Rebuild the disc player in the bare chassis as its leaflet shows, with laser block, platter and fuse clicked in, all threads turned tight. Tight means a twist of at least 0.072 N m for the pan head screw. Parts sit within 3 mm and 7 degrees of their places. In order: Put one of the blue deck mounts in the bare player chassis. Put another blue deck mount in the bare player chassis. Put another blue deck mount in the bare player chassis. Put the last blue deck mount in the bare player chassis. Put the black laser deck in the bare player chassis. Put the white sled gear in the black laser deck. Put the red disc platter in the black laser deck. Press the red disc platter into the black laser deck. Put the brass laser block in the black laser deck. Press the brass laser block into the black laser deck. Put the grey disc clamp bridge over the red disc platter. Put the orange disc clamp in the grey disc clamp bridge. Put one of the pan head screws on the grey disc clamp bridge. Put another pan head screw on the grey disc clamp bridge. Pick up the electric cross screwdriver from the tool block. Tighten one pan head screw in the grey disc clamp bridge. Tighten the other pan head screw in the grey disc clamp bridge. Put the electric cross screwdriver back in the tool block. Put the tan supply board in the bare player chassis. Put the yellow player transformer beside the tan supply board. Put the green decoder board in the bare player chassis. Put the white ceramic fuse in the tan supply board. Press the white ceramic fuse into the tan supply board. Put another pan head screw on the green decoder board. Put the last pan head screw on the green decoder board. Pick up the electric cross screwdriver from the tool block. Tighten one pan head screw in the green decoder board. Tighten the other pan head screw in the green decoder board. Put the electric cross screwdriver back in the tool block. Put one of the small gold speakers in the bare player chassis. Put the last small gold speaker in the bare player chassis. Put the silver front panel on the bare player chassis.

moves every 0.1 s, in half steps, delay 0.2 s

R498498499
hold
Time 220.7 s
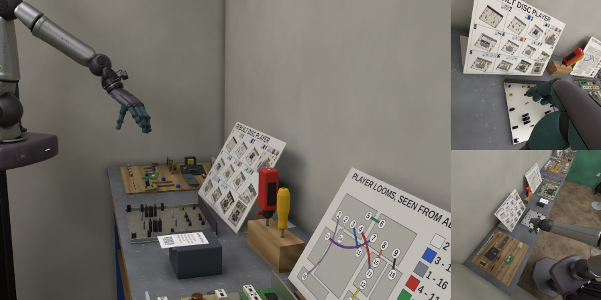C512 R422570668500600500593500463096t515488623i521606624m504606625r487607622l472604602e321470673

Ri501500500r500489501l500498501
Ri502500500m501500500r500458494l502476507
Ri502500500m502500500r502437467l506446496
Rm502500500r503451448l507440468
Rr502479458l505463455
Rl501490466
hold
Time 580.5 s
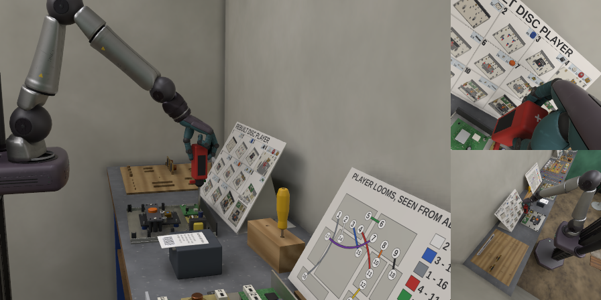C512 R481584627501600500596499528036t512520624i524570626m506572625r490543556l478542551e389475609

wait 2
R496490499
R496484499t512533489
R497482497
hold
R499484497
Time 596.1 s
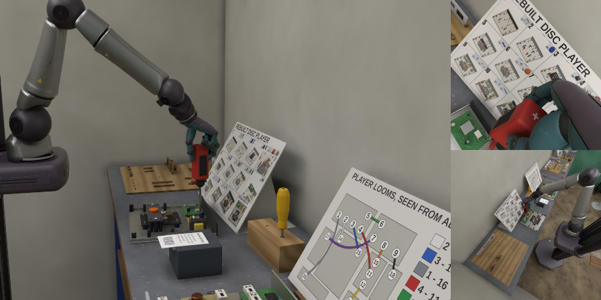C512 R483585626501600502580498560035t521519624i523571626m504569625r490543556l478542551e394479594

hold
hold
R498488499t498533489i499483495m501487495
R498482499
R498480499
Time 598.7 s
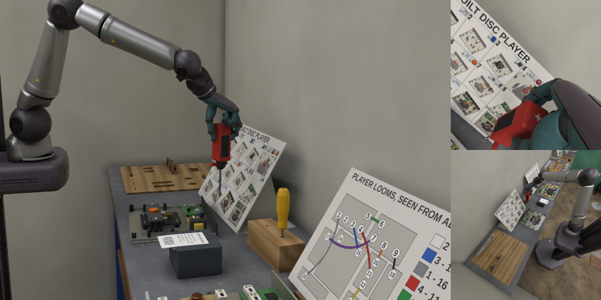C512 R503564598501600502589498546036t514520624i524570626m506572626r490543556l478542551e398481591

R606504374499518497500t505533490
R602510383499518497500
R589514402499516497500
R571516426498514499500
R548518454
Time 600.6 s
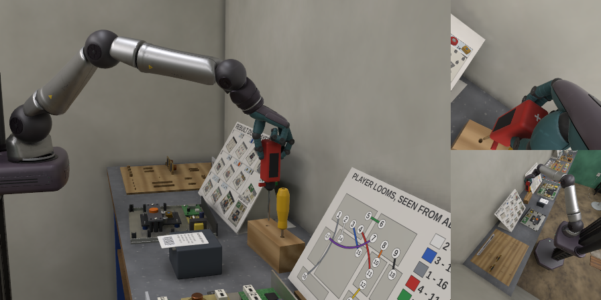C512 R531568566503600500595497531036t515520624i524570626m506571626r490543556l478542551e421504581

R493522502
R495526503t502533489m500484493
R495534503
R497542503
R497554501
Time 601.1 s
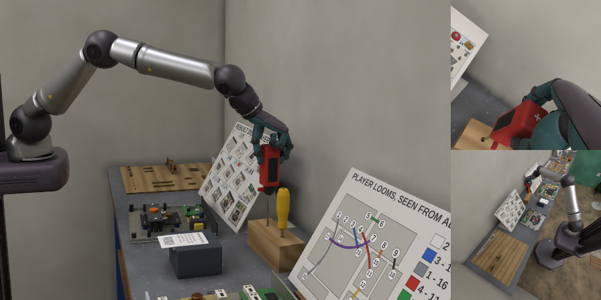C512 R531574566503600500595497531036t515520624i524570626m506571625r490543556l478542551e421504580

R497566501
R496582501t503532490i498483495m499484495
R500558500
R496528501500500500500
hold
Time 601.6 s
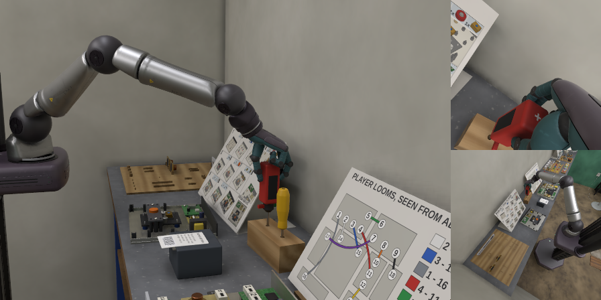C512 R531586566502600500595498531036t514520624i524570626m506572625r490543556l478542551e424508578

hold
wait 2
R497496501t502517496i499491498m500492497
Rt501500500i500499500m500499500
Rt500498500i500502500m500502500
Rt500497500i500504500m500504500
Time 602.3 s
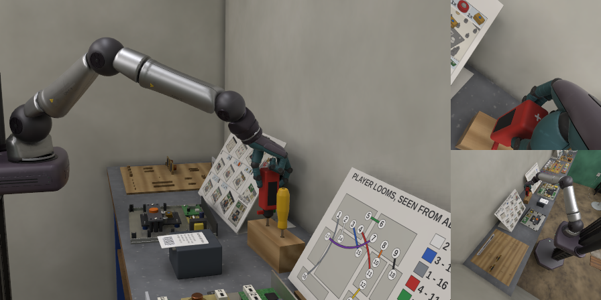C512 R531588566502600500595498531039t515518624i524571626m506572626r490543556l478542551e424508578

Rt500492500i500511500m500511500r500499502l500499501
Ri500511500r500496503l500499504
Rt500496500i500507500m500505500r500498506l500499503
Rr500499504l501499505
Ri499500500r500500503l501499504
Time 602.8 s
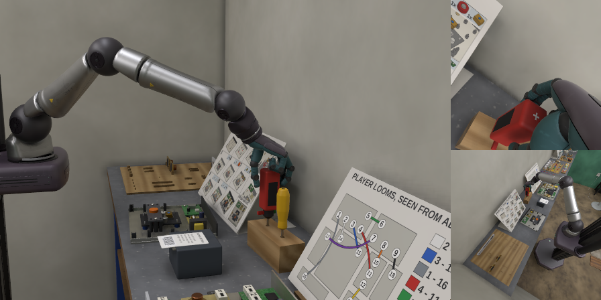C512 R531587566502600500595498531057t515510624i524583626m506583626r490540559l478540554e424508578

Rt500501500r500500502l501499504
Rr500500502l500500502
Rr500500502
R497488501r500500502l500500501
R497468501r500500502
R497448501
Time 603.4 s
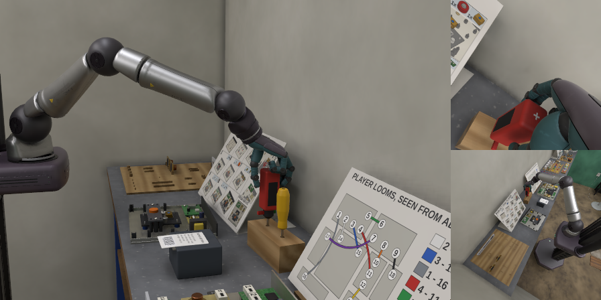C512 R531587566502600501595498531056t515511624i523583626m506582626r490540564l479539559e424508578

R497434501
R496432501
R496436501
R498448499
R498468499
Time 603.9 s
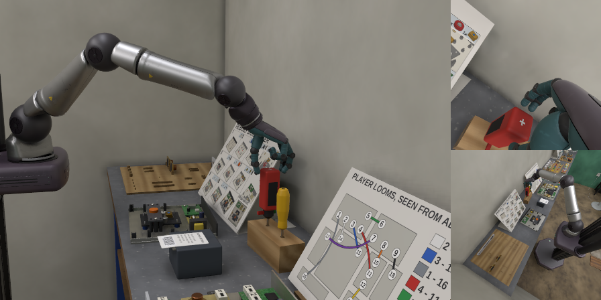C512 R531576566503600500595497531056t515511624i523583626m506582626r490540566l479539560e422505579

hold
hold
hold
hold
R486480512t500511500i500489499m500489499
R473462527
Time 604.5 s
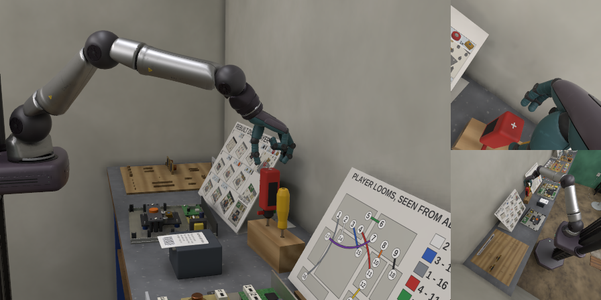C512 R531572566502600500595498531056t515511624i523583626m506582626r490540566l479539560e422504580

R447442555t501504500i500499500m500498500
R424438581t501513498i500496500m500495499r500500499l500500498
R408440605t500503500i500498500m500498500r499500500l501500500
R399450621t501514497i499490498m500491498r500500498l500500498
R397460629t500501500i500498500m500499500r500500501l500500501
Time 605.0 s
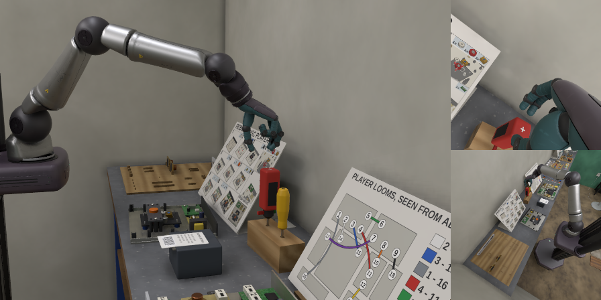C512 R521563577503600500595497531031t515526624i523572625m506571625r490540565l479539559e411491586

R396470633t500495501i501501501m500502501
R399478636i501503501
R402486639
R405492642
R407498643
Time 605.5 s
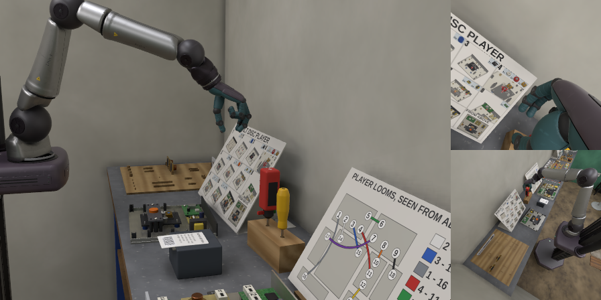C512 R501557604503600500595497531033t515523624i524571625m506571625r490540566l479539560e391477600

R411502644
R415508645
R419512646
R422516649
R426520649500502500500
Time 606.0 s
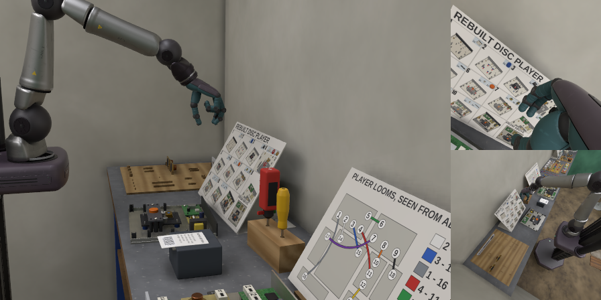C512 R482558637503600500595497531034t515523624i524571625m506572625r490540566l479539560e377472609

R430524650
R433528653
R435530654
R437532654
R442534654
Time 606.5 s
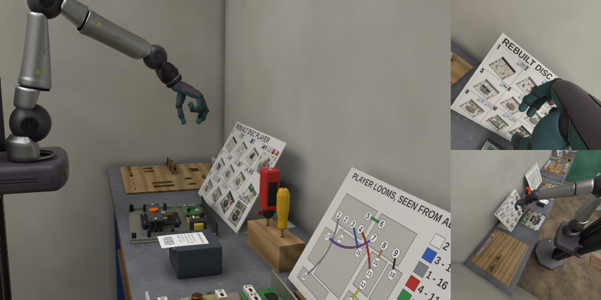C512 R469563668503600500595498530034t515523624i524571625m506572625r490540566l479539560e374472616

R446538653
R448540653
R450542654503500499500
R452542655505500497500
R456542654506500495500
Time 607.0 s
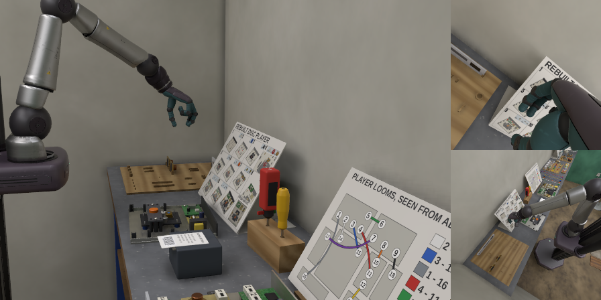C512 R459571697502600500595498530034t515523624i524571625m506572625r490540566l479539560e379475630

R458544654508500496500
R458544654508500494500
R460546653510502495500
R462548654510502495500
R465548652513502493500
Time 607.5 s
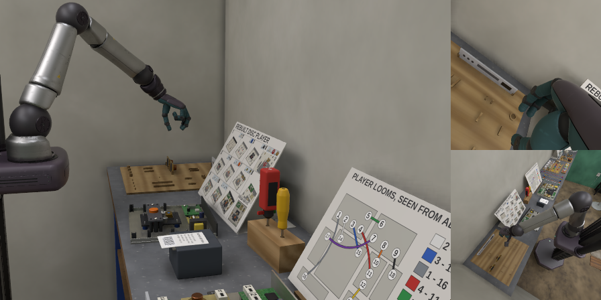C512 R451580729505600505595494530034t515523624i524571625m506572625r490540566l479539560e382484652

R465550652513500493500
R465552651515500492500
R468558649515500492500
R469564645515502492500e493616596
R469578639515502492500e492630592
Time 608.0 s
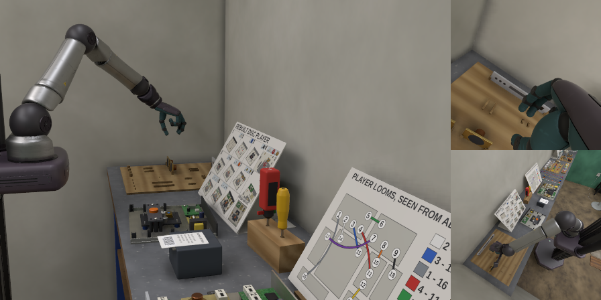C512 R445590761509599513595488528034t515523624i524571625m506572625r490540566l479539560e381501673

R471592625515502492500e491640583
R476604595513500493500e491636570
R484608564510500495500e492622554
R492594533e495594536
R496572513e499566523
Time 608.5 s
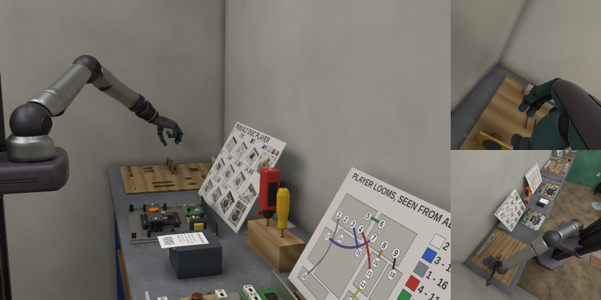C512 R440609785514597520595481526034t515523624i524571625m506572625r490540566l479539560e379527689

R497544503
hold
hold
hold
hold
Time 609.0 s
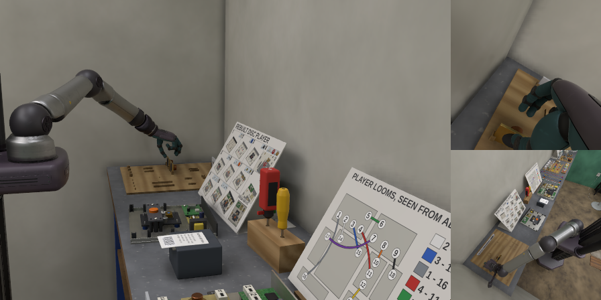C512 R440619787514597522595480526034t515523624i524571625m506572625r490540566l479539560e379535692

hold
hold
R500496494
R502496492
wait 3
R498506493499500502500
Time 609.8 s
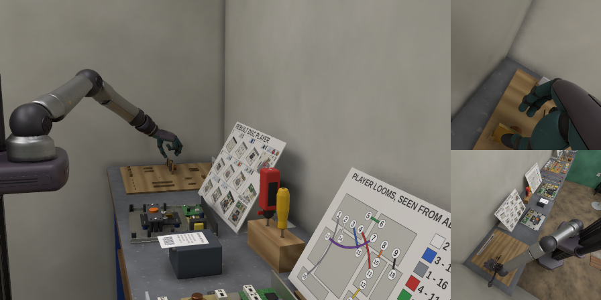C512 R440619787514596522595480526034t515523624i524571625m506572625r490540566l479539560e379535691

R499512491
R497522491
R496528492499500502500
R495530494
R497528497
R499518497
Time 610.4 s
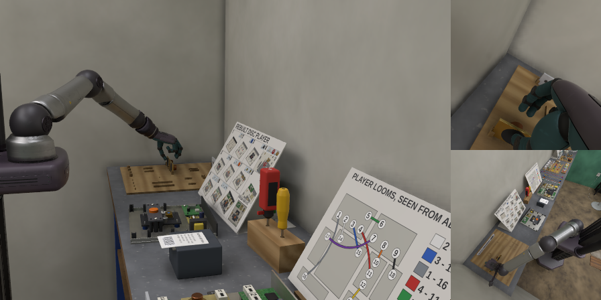C512 R440623786513597521595481526034t515523624i524571625m506572625r490540566l479539560e379537692

R499510497
hold
hold
hold
Rt500506500i500495500m500495500
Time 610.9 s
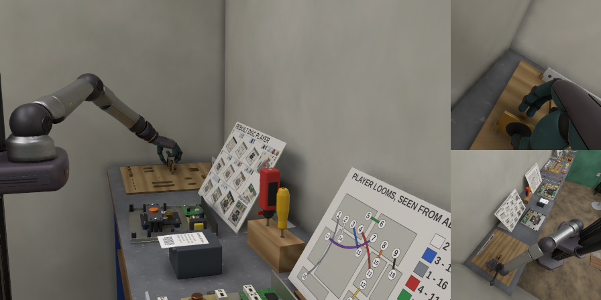C512 R440626786513597521595482526034t515523624i524571625m506572625r490540566l479539560e379538692

hold
Ri500495500m500495500
Rt500504500i500495500m500495500
Rt500499500i500495500m500495500
Ri500495500m500495500
Ri499500500m500495500
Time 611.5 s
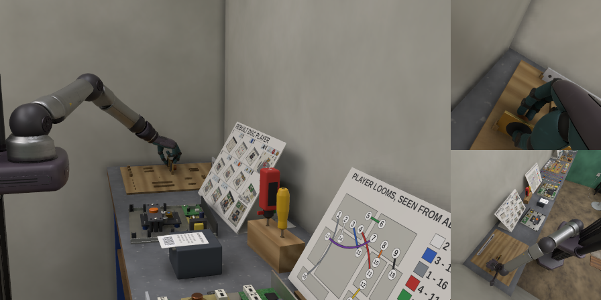C512 R440626786513597521595482526021t515528625i524564626m506564626r490540566l479539560e379538692

Ri500501500m500494500
Rt500505499i500497499m500499499
Rt501512497i499493498m500497497r500500498l500500498
Rt501518495i499491497m500494496r500500497l501500497
Rt501518495i499492498m500492497r500500497
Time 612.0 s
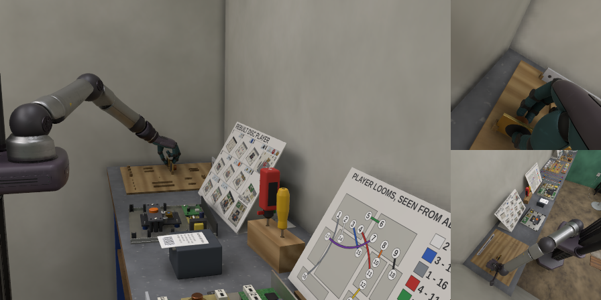C512 R440626786513597521595482526019t515527624i524561625m506561625r490540566l478539559e379538692

Ri499492498r500500497l501501497
Rm499492497r500500497
Rr500500497l500500498
Rr500500497l500500498
hold
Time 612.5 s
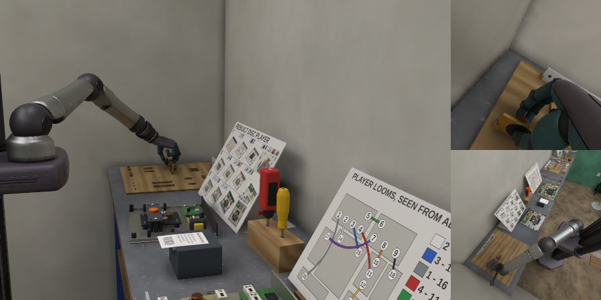C512 R440626786513597521595482526017t515528624i524560625m506560625r490540561l479540555e379538692

Rr500501497l500501498
R499494497
R499480497
R497462495r499501499l500501499
R498444493
R497436482
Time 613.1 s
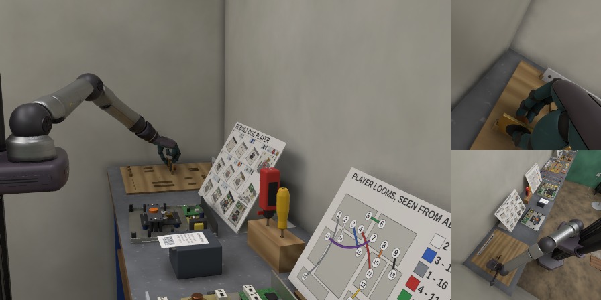C512 R440625786513597521595482526017t515528624i524560625m506560625r490541557l479541552e379537692

R496432453t502517495r500502499l500500499
R494436419500502500500
R492442384500514500500
R492452364500526500500
R494462351501538498500e445414460
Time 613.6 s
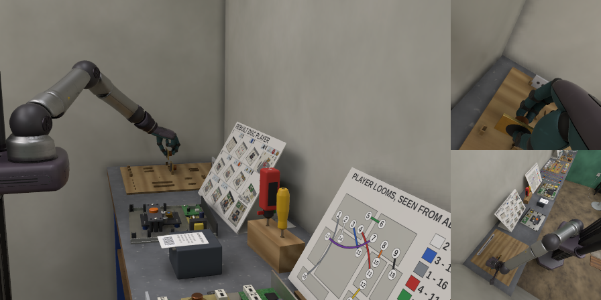C512 R439613778513597522595481525017t515528624i524560625m506560625r490543556l478542551e375520687

R495470348499544497500e449428461
R497478348499546497500
R497482348498548499500
R499488349498550499500
R499490349498550499500
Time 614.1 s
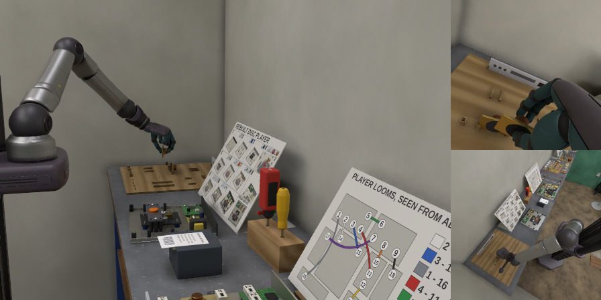C512 R438606749519597518598481500017t515528624i524560625m506560625r490543556l478542551e364504679

R499494349499552497500
R501494349497552497500
R503496350497552497500
R503498350498552499500
R505500351498552499500e507480479
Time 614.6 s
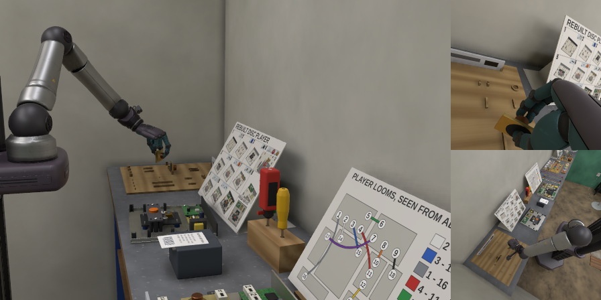C512 R439605719525596510592480467017t515528624i524560625m506560625r490543556l478542551e358498673

R505502351498552499500e512482483
R507504351498552499500e515486486
R507506351498552499500e518490489
R509508352498552499500e521494492
R509508352498552499500e527496494
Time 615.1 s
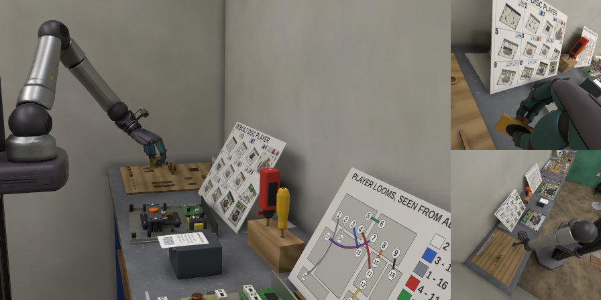C512 R440605688527596500574479437017t515528624i524560625m506560625r490543556l478542551e360494669

R511510352496552499500e532500497
R510512354496552499500
R511518357498552499500
R512524361498552499500
R511530378498548499500
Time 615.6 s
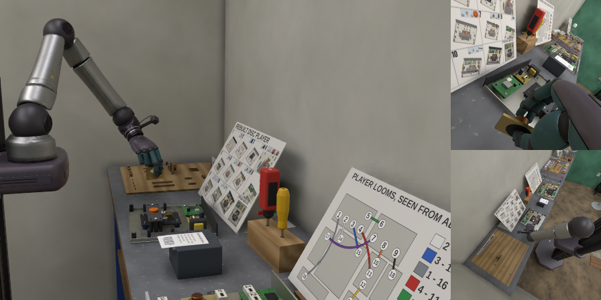C512 R442608658525596489547478415017t515528624i524560625m506560625r490543556l478542551e366494668

R508536400498542499500
R504542432i498491497
R502542461500514500500
R502532482
hold
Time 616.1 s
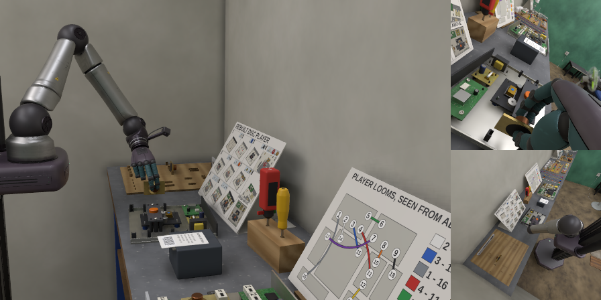C512 R444616637521596481520477405017t515528624i523560625m506560625r490543556l478542551e376500673

hold
hold
R498498499
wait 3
R498500499
hold
hold
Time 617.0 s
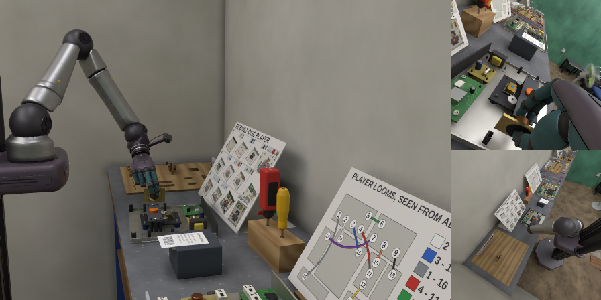C512 R444618636521596481520477405017t515528624i523560625m506560625r490543556l478542551e377502674

R499502502506500508500
R501504504512498514500
R503506505513498512500
R501510503
R497510501505500504500
R498510499
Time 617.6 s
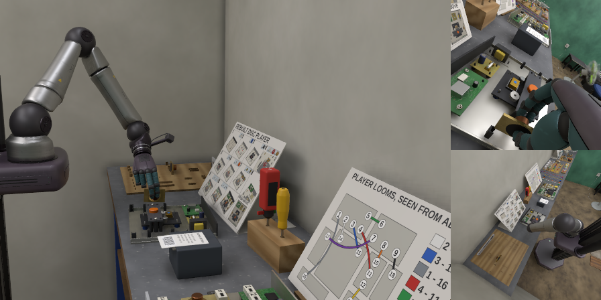C512 R444619637515598487522483404017t515528624i523560625m506560625r490543556l478542551e380499671

R503506499
R505504497500500500500
R503502499501500498500
R499502497502500494500
R497502497502500492500
